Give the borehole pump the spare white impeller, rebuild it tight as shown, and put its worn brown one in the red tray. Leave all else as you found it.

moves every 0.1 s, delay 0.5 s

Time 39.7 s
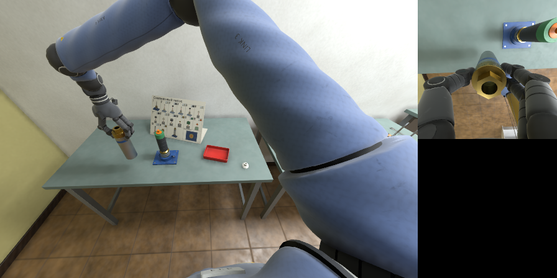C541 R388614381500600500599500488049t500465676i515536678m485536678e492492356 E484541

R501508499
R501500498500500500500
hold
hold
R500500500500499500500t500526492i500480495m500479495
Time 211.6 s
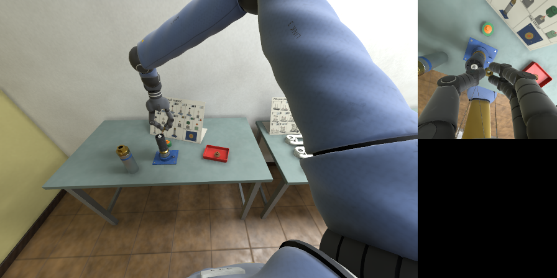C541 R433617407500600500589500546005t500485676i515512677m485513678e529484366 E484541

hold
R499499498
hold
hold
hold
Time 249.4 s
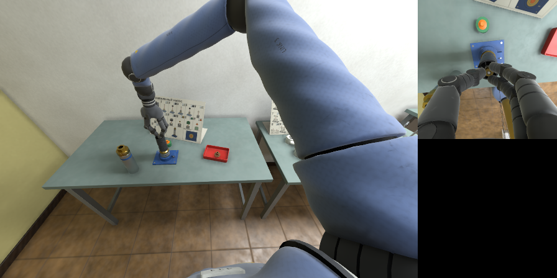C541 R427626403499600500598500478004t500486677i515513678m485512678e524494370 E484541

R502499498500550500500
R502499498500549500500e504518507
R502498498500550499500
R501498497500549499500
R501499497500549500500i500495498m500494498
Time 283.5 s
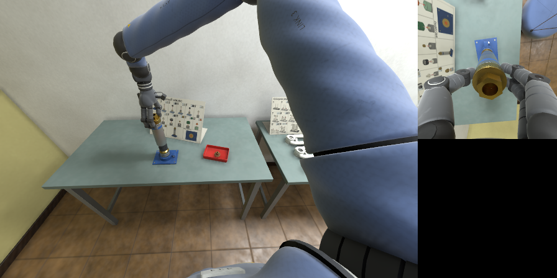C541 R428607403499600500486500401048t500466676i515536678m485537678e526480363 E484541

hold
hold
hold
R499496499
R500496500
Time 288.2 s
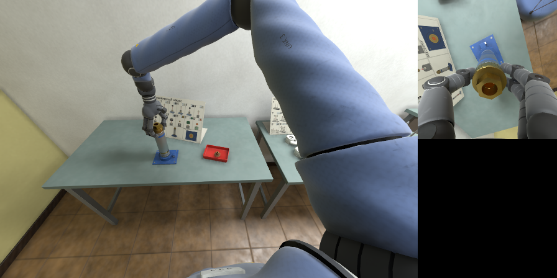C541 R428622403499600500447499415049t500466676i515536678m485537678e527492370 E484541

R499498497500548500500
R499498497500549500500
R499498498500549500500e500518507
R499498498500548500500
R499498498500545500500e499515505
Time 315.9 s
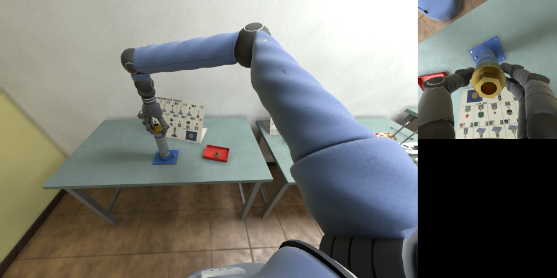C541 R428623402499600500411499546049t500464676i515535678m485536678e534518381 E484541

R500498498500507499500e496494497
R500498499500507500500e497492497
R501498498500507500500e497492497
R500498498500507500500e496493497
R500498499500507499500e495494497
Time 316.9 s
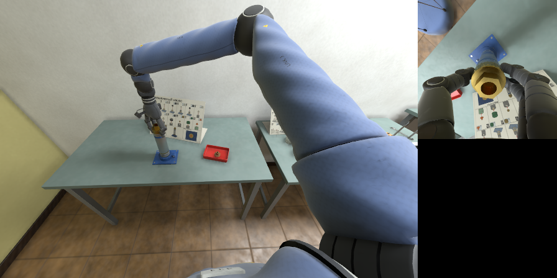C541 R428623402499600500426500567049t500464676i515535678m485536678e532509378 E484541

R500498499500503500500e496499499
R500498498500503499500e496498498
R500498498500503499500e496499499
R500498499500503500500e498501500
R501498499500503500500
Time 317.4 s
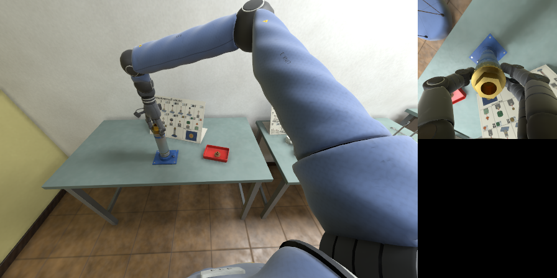C541 R428623402500600500432500573049t500464676i515535678m485536678e532506377 E484541

R501498498500503500500
R500498499500503499500
R500498499500503499500
R500498498500504500500
R501498498500506500500
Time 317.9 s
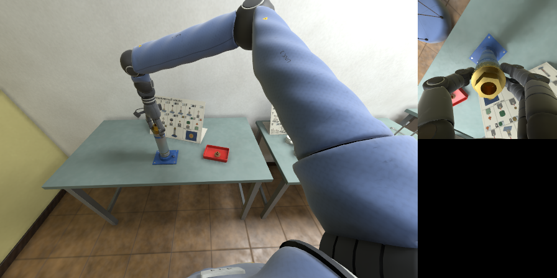C541 R428623402499600500435499576049t500464676i515535678m485536678e531505376 E484541

R500499499500500500500
hold
hold
hold
hold
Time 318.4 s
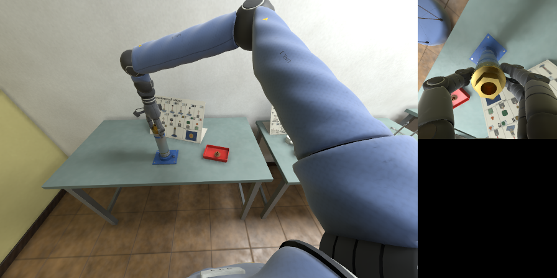C541 R428623402499600500439499579049t500464676i515535678m485536678e531505377 E484541

R499499499500500499500t500529490i500476493m500474492
Rt500513497i500489498m500488498
R499499498500500499500t500499500i500501500m500501500
R500498498t500499500i500502500m500502500
R500493498500501500500t500498500i500503500m500503500
R499485499500502500500t500497500i500503500m500503500
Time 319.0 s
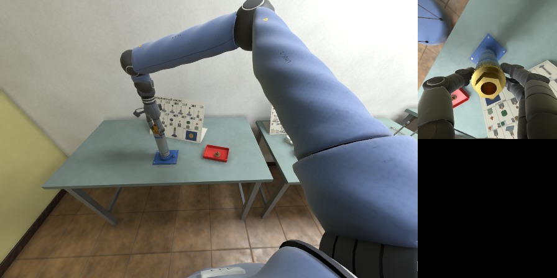C541 R428623402499600500437499578049t500464676i515535678m485536678e531505377 E484541

R499475498t500490500i500509500m500509500e497484493
R499468498t500482501i500517500m500516500e495470486
R499464498t500478501i500522500m500521500e496470485
R499462497500499500500t500484500e499476488
R503462490500495500500i500508500e505478489
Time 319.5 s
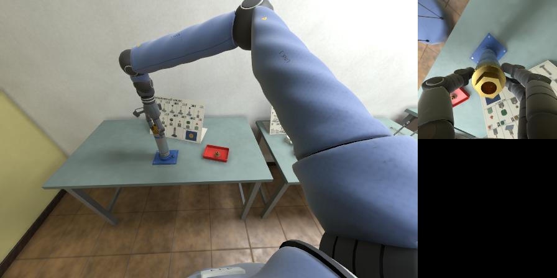C541 R428622402500600500437500578054t500462676i515538678m485539678e531505376 E484541

R508464480500490500500e510477489
R512471466500485499500e516478490
R515480457500482499500t500499500e519481492
R516489454499480499500e520486494
R516493455499480500500e519489494
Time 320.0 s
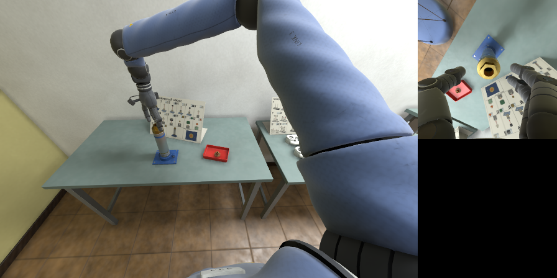C541 R428605402500600500437500578098t500439677i515560678m485559679e531491370 E484541

R513497463499483500500e515492496
R509499473499487499500
R504500485
hold
R499499498499500500500
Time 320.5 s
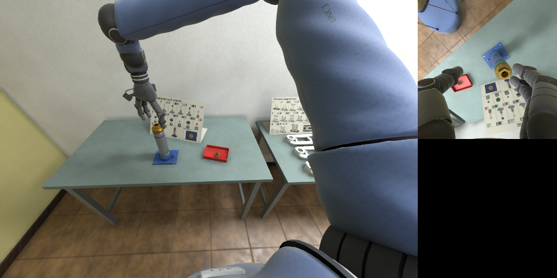C541 R436592382500600501416499554103t500436676i515562678m485562678e543477364 E484541

hold
hold
hold
hold
hold
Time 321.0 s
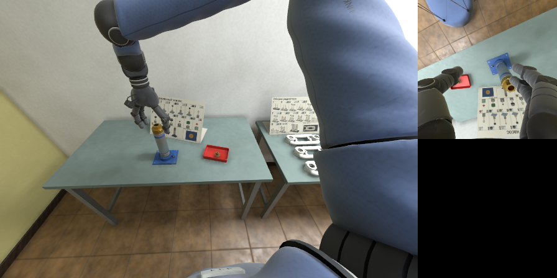C541 R439592373500600501409500540104t500436676i515562678m485562678e545475363 E484541

hold
hold
hold
hold
hold
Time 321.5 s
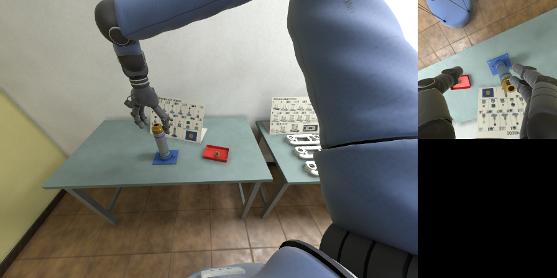C541 R439592372500600500408500540104t500436676i515562678m485562678e545476363 E484541

hold
hold
hold
hold
hold
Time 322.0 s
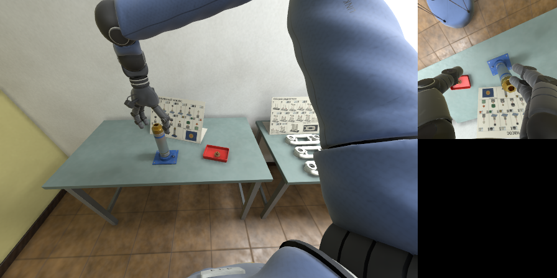C541 R439592372500600500408500540104t500436676i515562678m485562678e545476363 E484541

done
